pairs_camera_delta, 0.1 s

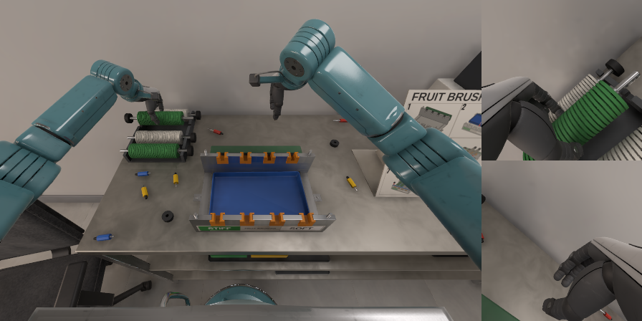R 99 -144 529, 0 62 78, 3 -78 62, 30, tips 15 24 125, 21 69 126, 4 70 125. L -296 -163 670, 0 62 78, 0 78 -62, 27, tips 15 -18 124, 15 -76 125, 6 -43 68. Base. Head 0 52. Camera 1358, 0 -62 -78

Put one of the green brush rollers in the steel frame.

R: position x=+0 y=+0 z=+0 grip=+1 thumb thumb_x=+0 thumb_y=-1 thumb_z=+0 index index_x=+0 index_y=+0 index_z=+0 middle middle_x=+0 middle_y=+0 middle_z=+0 | L: position x=+5 y=-20 z=-33 rotation rx=+0.0 ry=+0.9 rz=+1.2 grip=-15 thumb thumb_x=+1 thumb_y=-19 thumb_z=-4 index index_x=+2 index_y=+19 index_z=-4 middle middle_x=+0 middle_y=+0 middle_z=-3 | base forward=+0 left=+0 turn_left=+0.0
